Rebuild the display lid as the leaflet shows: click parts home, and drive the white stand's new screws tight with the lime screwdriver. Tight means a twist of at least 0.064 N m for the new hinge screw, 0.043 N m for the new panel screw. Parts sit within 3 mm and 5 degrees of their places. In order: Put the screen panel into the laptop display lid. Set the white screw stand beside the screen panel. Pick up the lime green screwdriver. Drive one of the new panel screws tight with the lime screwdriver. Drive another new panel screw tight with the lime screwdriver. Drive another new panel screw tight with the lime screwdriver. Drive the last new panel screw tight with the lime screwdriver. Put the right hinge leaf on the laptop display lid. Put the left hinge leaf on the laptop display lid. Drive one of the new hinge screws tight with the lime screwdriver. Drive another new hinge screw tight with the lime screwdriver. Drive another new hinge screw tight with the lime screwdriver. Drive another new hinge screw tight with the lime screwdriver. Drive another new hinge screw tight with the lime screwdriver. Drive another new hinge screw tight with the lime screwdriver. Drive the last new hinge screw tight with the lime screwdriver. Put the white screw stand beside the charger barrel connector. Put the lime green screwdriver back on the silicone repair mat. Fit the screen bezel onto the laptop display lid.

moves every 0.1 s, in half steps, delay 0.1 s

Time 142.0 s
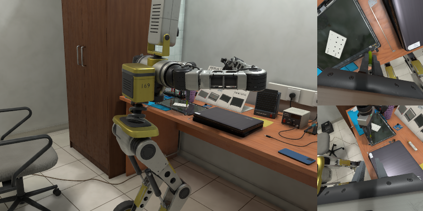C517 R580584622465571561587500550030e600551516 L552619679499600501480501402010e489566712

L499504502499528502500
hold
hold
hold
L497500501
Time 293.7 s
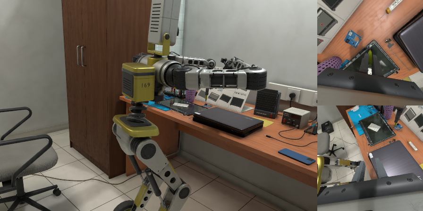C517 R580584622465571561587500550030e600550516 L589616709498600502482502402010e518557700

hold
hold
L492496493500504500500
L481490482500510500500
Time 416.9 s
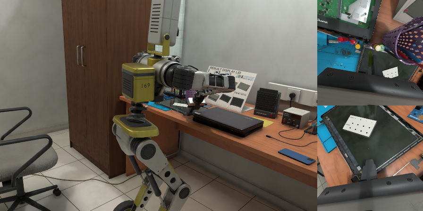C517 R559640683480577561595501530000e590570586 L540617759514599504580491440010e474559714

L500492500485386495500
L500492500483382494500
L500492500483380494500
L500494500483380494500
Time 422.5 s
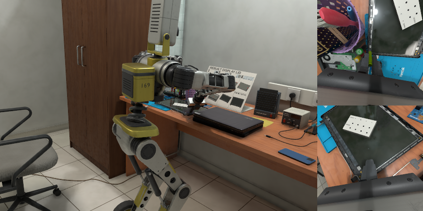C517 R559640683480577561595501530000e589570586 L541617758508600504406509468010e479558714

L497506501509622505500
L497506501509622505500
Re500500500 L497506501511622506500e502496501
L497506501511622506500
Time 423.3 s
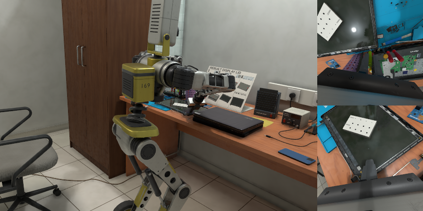C517 R559640683480577561595501530000e589570586 L541617758508600504490496599010e478558714

L499506504510622508500
L499506502510622508500
L499506502511622506500
L499506504509620505500e500496500
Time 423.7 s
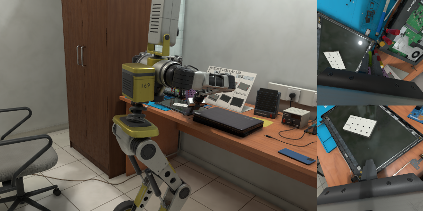C517 R559640683480577561595501530000e589570586 L541617758508600504572491569010e478558714

L499506504509620505500
L499506502511622506500
L499506502511622506500
L499506502511622506500
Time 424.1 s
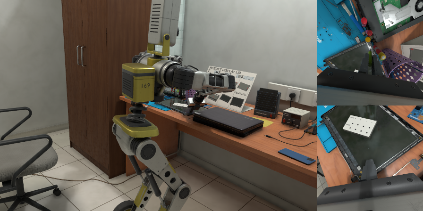C517 R559640683480577561595501530000e589570586 L541617758508600504599492487010e479558714

L499506502511614506500
L499506502507572505500
hold
L499506502502504501500
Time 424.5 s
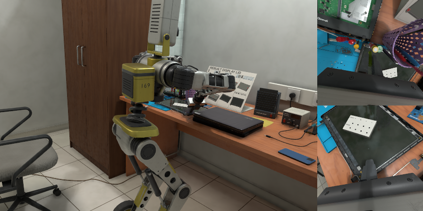C517 R559640683480577561595501530000e589570586 L541617758508600504571497429010e479559714

hold
hold
L499500502500490500500
L499496502498474499500
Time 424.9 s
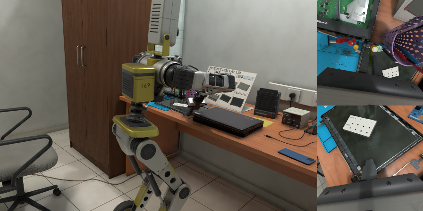C517 R559640683480577561595501530000e589570586 L541617758508600504571497430010e479558714

L499494502496446499500
L499496502492420497500
Re499500502 L500500500491398495500e500494500
Re498510499 L500502500491386495500
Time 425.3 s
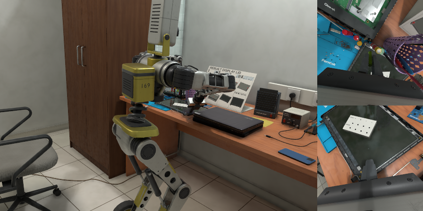C517 R559640683480577561595501530000e590570586 L541617759508600504595494469010e479558714

L500500500491382495500
L500500500491380497500
L500502500491380497500
L501500498491380495500
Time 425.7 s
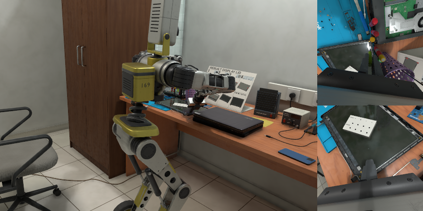C517 R559640683480577561595501530000e589571586 L541617759508600504583491555010e479557714

L499500497491380495500
L498500499491380495500
L500502500491380495500
L502500501491380495500
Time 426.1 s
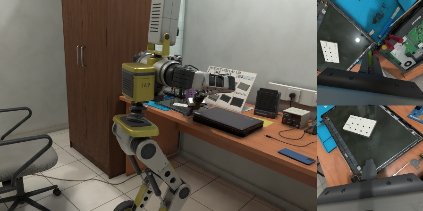C517 R559640683480577561595501530000e589571586 L541617758508600504509495599010e478557714

L502500501489380494500
L502500501489378494500
L500502500491378497500
Re499504502 L500500500491380497500e502494501
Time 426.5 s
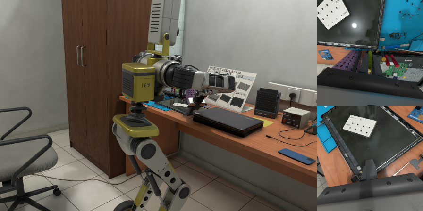C517 R559640683480577561595501530000e589571586 L541617758508600504427503569010e478558714

L502500501491380495500
L502500501491380495500
L500500500491380495500
L500500500491380495500
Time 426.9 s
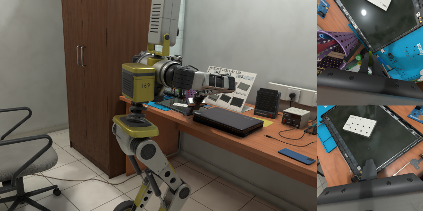C517 R559640683480577561595501530000e590571586 L541617758508600504401508486010e478557714

L499500502489380494500
L501502503489380496500
Re499500502 L502502501489380496500e504492499
L500500500491380497500
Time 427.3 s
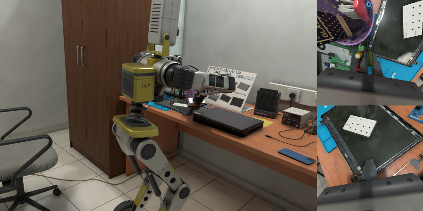C517 R559640683480577561595501530000e590571586 L541617759508600504450507414010e479557714

L499500502491380495500
L499502502491388495500
L500506500494430498500
L500508500498474499500
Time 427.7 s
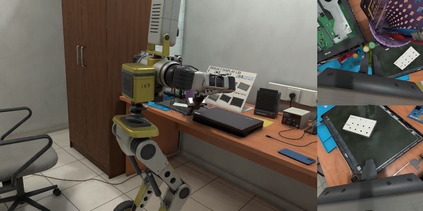C517 R559640683480577561595501530000e590571586 L541617759508600504530502404010e479557714

hold
L500506500500508500500
L500506500504550501500
L500506500507596505500
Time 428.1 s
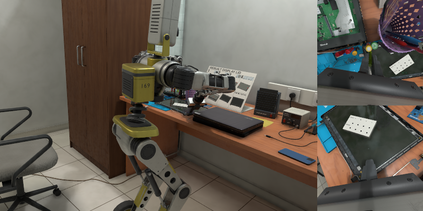C517 R559640683480577561595501530000e590571586 L541617759508600504528502404010e479557714

L500506500509618505500
L500506500509622505500
L500506500509622505500
L500506500511622506500
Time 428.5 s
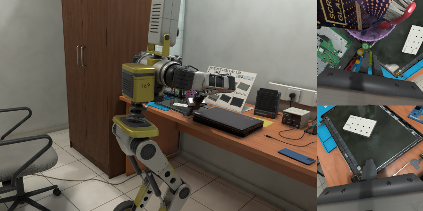C517 R559640683480577561595501530000e590571586 L541617759508600504447508416010e479558714

L500506500511622506500e497498501
L500506500509622505500
L500506500509622505500
L498506499509622505500
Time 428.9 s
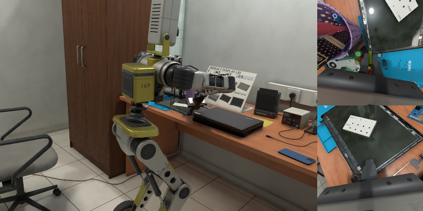C517 R559640683480577561595501530000e590571586 L541617758508600504401508490010e479558714

L498506499509622505500
L497506501509622505500
L497506501511622506500
Re500500500 L497506501511622506500e500496500
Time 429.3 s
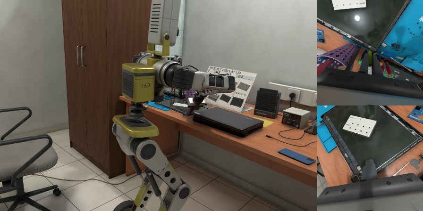C517 R559640683480577561595501530000e590571586 L541618758509600504430503571010e478558714

L497506501511622506500
L499506502510622508500
L499506502510622508500
L499506502511624506500
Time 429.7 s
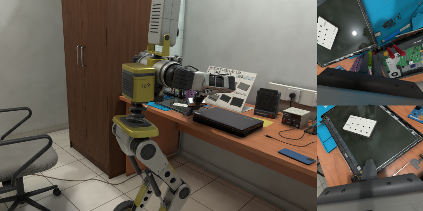C517 R559640683480577561595501530000e590571586 L541618758508600504512495599010e478558714

L497506503509624505500
L499506504509622505500
L499506502511622506500
L499506502512622507500
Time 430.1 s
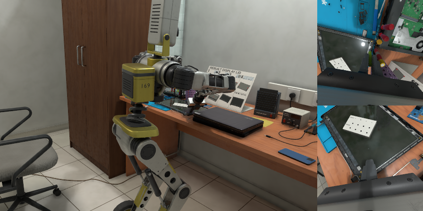C517 R559640683480577561595501530000e590571586 L541618758509600503585491552010e478559714

L499506502511622506500e500496500
L499506502511622506500
L499506502511622506500
L499506502511614506500
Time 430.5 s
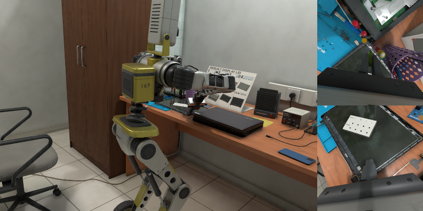C517 R559640683480577561595501530000e590571586 L541618758509600504593493465010e478558714

L499506502507572505500
L499506502503528503500
hold
hold
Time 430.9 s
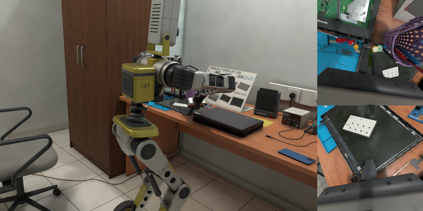C517 R559640683480577561595501530000e590571586 L541618758508600504570497429010e479558714

L499500502
L499496502500492500500
L499494502496450499500
L500496500492406497500
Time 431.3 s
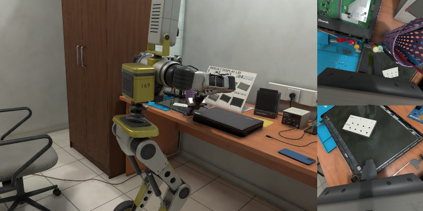C517 R559640683480577561595501530000e590571586 L541617759508600504581496441010e478558714

L502500501491386495500
L500502500491382495500e497494501
L500500500491380495500
L500498500489380494500
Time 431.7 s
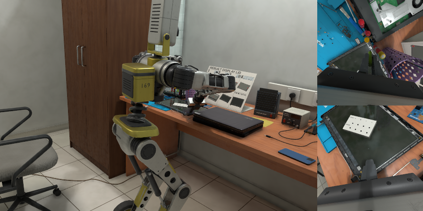C517 R559640683480577561595501530000e589571586 L541617759508600505597491524010e478557714

L500500500489380494500
L500502500491380495500
L500502500491380497500
L500500500491380497500
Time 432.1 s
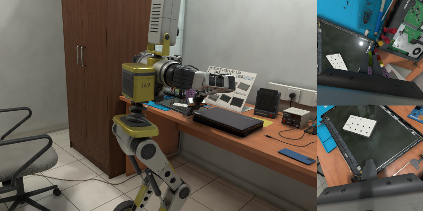C517 R559640683480577561595501530000e590571586 L541617759508600504531494595010e478558714

L501500498491380495500
L501500498491380495500e496494501
L500500500491378495500
L502500501491378495500
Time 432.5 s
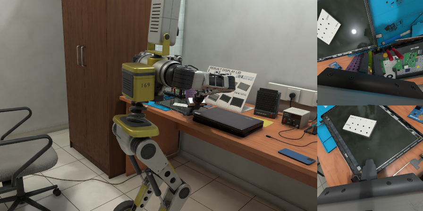C517 R559640683480577561595501530000e589570586 L541617758508600504454500589010e478557714

L502502501491380495500
L502502501489380494500
L500500500489380494500
L500500500491380497500e502494501
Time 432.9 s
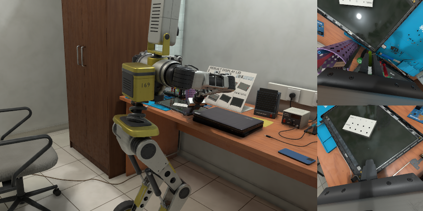C517 R559640683480577561595501530000e589570586 L541617758508600504402507520010e478558714

L500500500491380497500
L502500501491380495500
L499502502491380495500
L499500502489380494500
